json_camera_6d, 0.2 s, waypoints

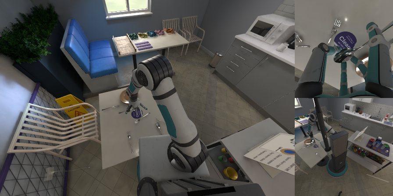R -111 97 926, 1 58 81, -22 -79 57, 38, tips 0 -27 147, 89 -29 145, 16 22 147, -16 21 146, -98 -32 141. Base. Head -5 54. Camera 947, 0 -59 -81
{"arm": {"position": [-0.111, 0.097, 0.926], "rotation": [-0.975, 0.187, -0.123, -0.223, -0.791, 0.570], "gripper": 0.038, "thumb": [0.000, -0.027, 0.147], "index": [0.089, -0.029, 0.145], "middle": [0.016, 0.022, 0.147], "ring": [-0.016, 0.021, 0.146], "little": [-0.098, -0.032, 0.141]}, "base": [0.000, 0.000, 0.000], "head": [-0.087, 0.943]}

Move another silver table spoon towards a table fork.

{"arm": {"position": [-0.171, 0.162, 0.879], "rotation": [-0.965, 0.213, -0.156, -0.263, -0.782, 0.565], "gripper": 0.023, "thumb": [0.000, -0.020, 0.143], "index": [0.089, -0.029, 0.145], "middle": [0.014, 0.016, 0.144], "ring": [-0.014, 0.017, 0.145], "little": [-0.100, -0.033, 0.140]}, "base": [0.000, 0.001, 0.000], "head": [-0.088, 0.942]}
